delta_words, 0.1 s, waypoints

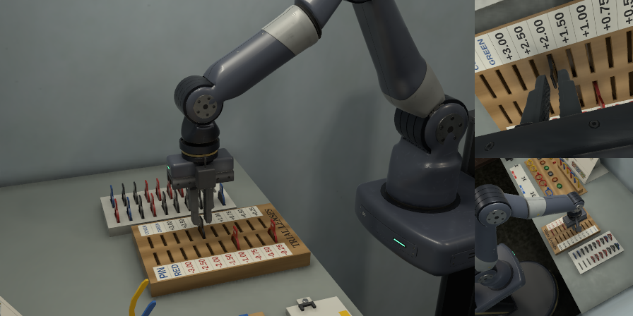R -65 541 936, 0 100 0, 95 0 32, 13. Camera 609, 0 41 91, 100 0 0

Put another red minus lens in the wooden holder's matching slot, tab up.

R right 1 up 9 away 6 tipaway 0
